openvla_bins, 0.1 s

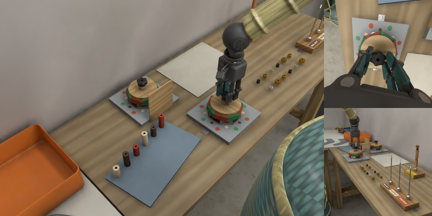R 231 -52 1090, 3 70 72, -56 -58 59, 36. Camera 865, -2 -70 -71

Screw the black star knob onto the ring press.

128 128 128 127 115 115 108
